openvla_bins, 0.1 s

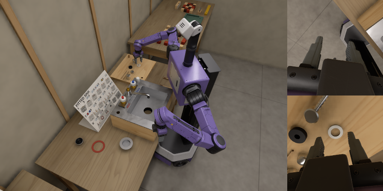R -53 -350 1943, 0 65 76, 87 -38 32, 52. L 94 236 1112, 0 65 76, -20 -74 64, 51. Base. Camera 1323, 0 -65 -76

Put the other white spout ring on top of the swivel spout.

128 128 128 128 128 128 140 128 128 128 128 128 128 138 128 128 128
